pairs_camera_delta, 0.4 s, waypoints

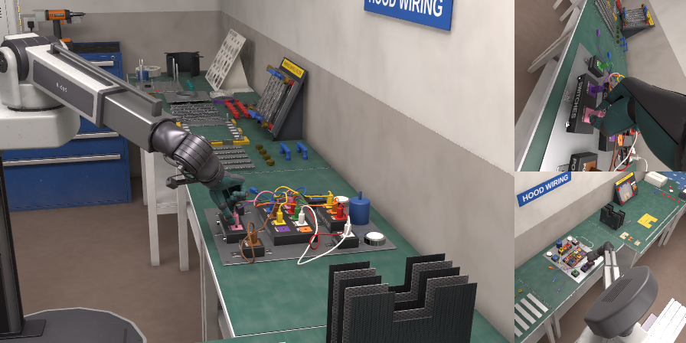R -56 111 1577, 37 90 22, 22 -31 92, 0, tips 19 38 122, 16 60 122, 7 33 70, -8 29 64, -17 30 57. Base. Camera 678, 0 -95 -33

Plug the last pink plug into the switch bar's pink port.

position x=+3 y=+1 z=+1 rotation rx=+2.9 ry=-3.1 rz=+9.0 grip=+1 thumb thumb_x=-2 thumb_y=+16 thumb_z=-6 index index_x=+2 index_y=-13 index_z=-3 middle middle_x=+0 middle_y=+0 middle_z=+0 ring ring_x=+0 ring_y=+0 ring_z=-1 little little_x=+1 little_y=+0 little_z=+0 | base forward=+0 left=+0 turn_left=+0.0
